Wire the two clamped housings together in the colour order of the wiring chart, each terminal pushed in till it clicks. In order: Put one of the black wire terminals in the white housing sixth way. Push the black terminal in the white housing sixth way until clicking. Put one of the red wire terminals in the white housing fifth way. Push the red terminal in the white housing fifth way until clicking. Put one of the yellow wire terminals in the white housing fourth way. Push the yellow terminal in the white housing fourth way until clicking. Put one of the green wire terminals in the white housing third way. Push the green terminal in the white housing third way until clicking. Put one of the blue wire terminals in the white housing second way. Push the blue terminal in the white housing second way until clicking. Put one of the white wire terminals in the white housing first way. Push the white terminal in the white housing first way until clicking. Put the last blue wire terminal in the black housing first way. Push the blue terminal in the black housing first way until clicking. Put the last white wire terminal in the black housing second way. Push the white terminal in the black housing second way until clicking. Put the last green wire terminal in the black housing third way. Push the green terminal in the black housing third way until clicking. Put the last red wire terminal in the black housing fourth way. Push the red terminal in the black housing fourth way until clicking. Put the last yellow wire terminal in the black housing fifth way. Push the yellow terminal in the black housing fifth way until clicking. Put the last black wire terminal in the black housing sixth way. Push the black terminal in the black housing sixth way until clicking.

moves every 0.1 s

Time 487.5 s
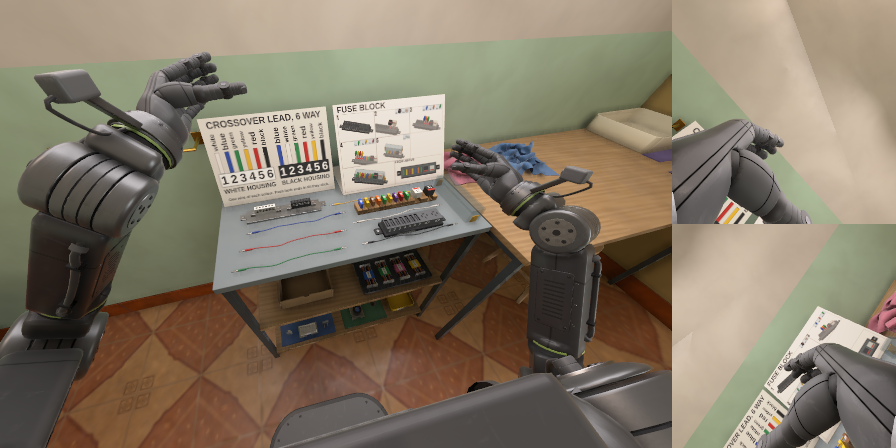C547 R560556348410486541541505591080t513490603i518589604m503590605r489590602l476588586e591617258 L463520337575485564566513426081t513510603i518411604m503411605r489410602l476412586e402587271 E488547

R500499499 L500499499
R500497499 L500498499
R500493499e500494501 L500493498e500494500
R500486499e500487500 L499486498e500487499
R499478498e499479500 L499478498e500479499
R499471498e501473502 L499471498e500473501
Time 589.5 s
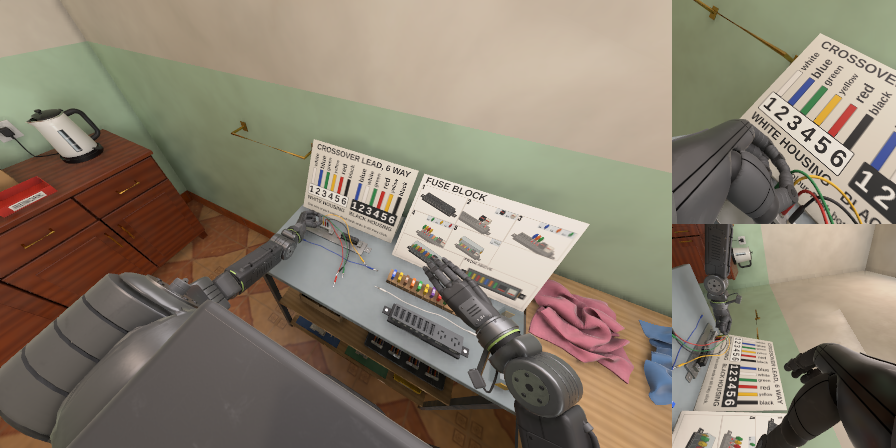C550 R560613304511563577429450551080t513490603i518589604m503590605r489590602l476588586e575621191 L488657391588527538539501408000t515466590i516457592m506463555r492466550l482466545e430615292 E529550

L499511498t502487492i503512491m500500498r500499498l500499498
L499511498m500499498r500499498
L499511499l500499499
Lr500499499
hold
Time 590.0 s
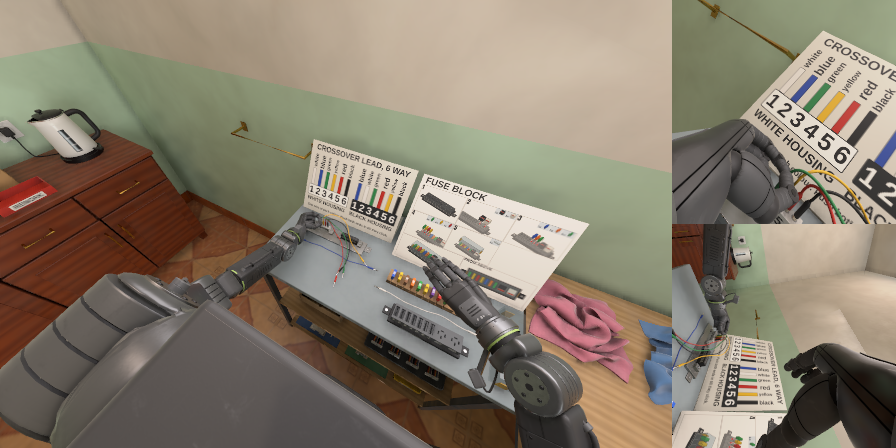C550 R560613304511563577429450551080t513490603i518589604m503590605r489590602l476588586e575621191 L487659391588527538539501408000t515466590i516457592m506462553r492465547l482465543e431615293 E529550

hold
hold
L500503499
L500501499
L500499499
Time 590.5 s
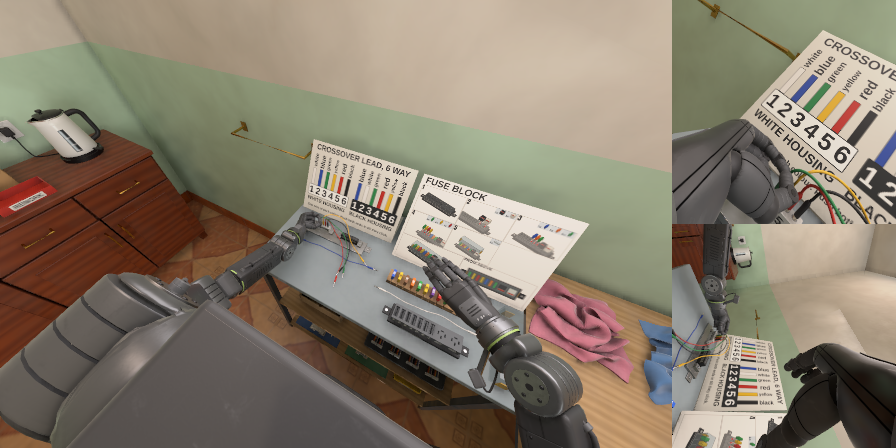C550 R560613304511563577429450551080t513490603i518589604m503590605r489590602l476588586e575621191 L487659391588528538539500408000t515466590i516457592m506462553r492464547l482465543e431615293 E529550

L500497500
L500496500
L500495499
Lt501489494i502511493
Lt501491495i502509494
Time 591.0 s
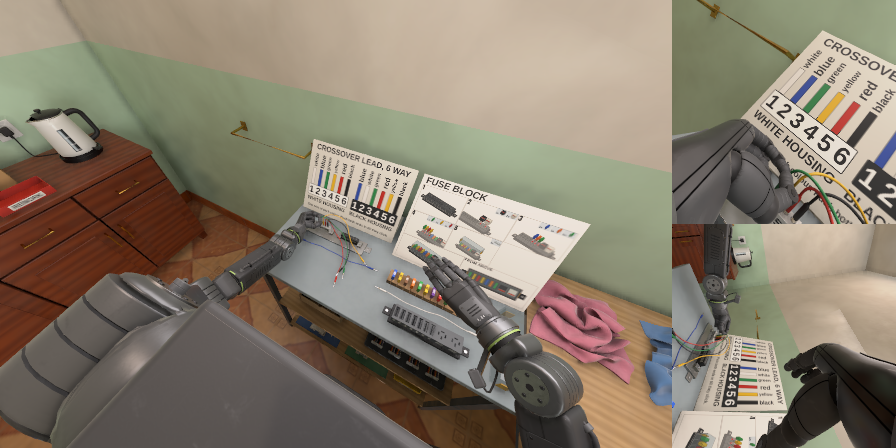C550 R560613304511563577429451551080t513490603i518589604m503590605r489590602l476588586e575621190 L487658390588528538539500408000t515466591i516457592m506462553r492464547l482465543e430615291 E529550

Lt501489494i502510493
Lt502488492i503512491
Lt502487492
hold
Lt502489493i503511492m500500501
Lt501496496i501503495m500500502r500500502l500500502
Lt500505499i499494499m500501505r500502507l501503504
Lt500508500i499491500m500501508r500501505l501503505
Lt500509501i498490501l500502505
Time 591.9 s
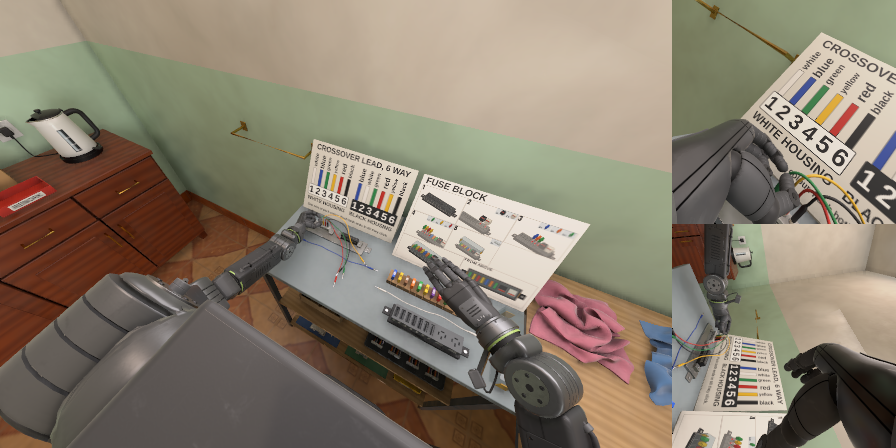C550 R560613304511563577429450551080t513490603i518589604m503590605r489590602l476588586e575621190 L487658390588528538539500408001t515471590i515451592m506464559r492466553l482468547e430615291 E529550

Lt500505501i499495501r500500502l500500503
Lm500500502
hold
L497499498500501500500r500500501
L492497497500503500500r500500501
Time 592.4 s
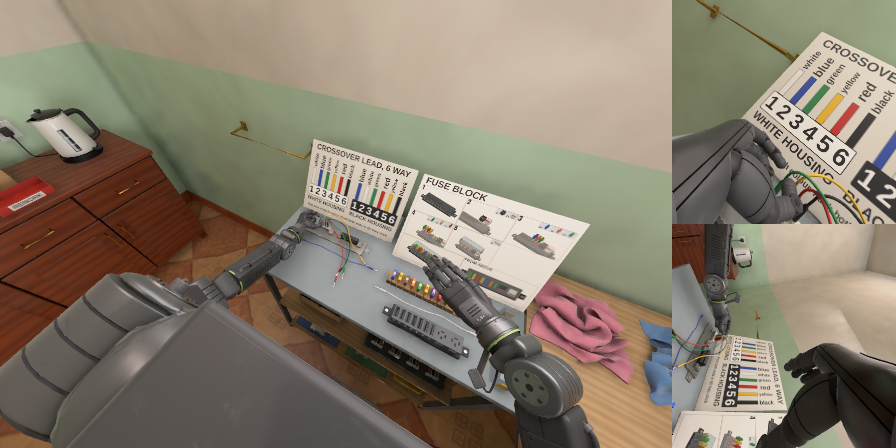C550 R560613304511563577429451551080t513490603i518589604m503590605r489590602l476588586e575621190 L487658390589528537539500408006t515474591i515447592m506464562r492466554l482467550e430615291 E529550

L486493495500506501500
L479488494500509503500
L474482492499513507500
L469475491498517513500
L469472489499519520500
